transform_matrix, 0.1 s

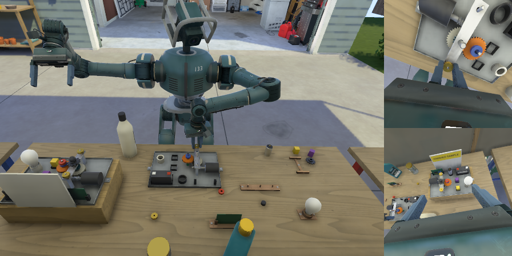R 426 -467 408, 72 7 -69, 10 -100 0, 110. L 382 57 77, 0 0 -100, 22 -97 0, 22. Base. Camera 1108 22 743, -79 1 -61, 0 100 2
right matrix: 0.683 0.096 0.724 0.426 0.063 -0.995 0.072 -0.467 0.728 -0.003 -0.686 0.408; gripper: 0.110
left matrix: 0.974 0.225 0.003 0.382 0.225 -0.974 0.002 0.057 0.003 -0.001 -1.000 0.077; gripper: 0.022
base: 0.000 0.000 0.000

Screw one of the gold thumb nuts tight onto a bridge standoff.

left matrix: 0.994 -0.108 0.003 0.382 -0.108 -0.994 0.001 0.057 0.003 -0.001 -1.000 0.077; gripper: 0.018
